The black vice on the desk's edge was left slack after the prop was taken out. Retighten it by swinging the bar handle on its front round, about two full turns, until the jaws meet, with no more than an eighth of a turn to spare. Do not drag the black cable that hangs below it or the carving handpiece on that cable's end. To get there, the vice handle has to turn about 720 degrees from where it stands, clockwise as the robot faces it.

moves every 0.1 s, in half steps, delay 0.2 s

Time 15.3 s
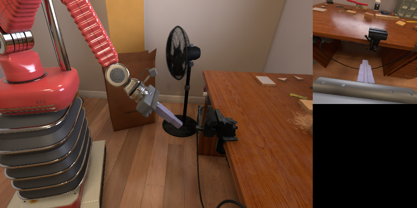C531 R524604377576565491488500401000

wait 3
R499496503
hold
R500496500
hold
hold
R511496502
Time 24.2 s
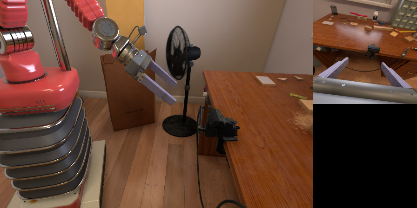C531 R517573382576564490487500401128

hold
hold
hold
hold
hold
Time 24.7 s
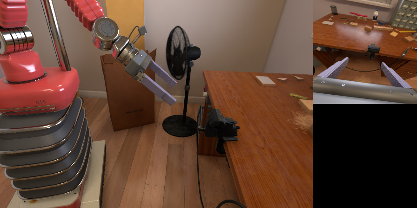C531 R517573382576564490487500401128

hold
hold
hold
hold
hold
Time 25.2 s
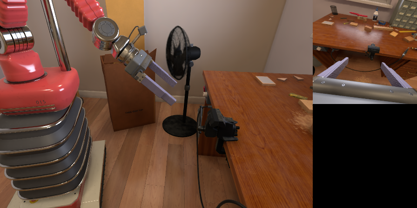C531 R517573382576564490487500401128

done
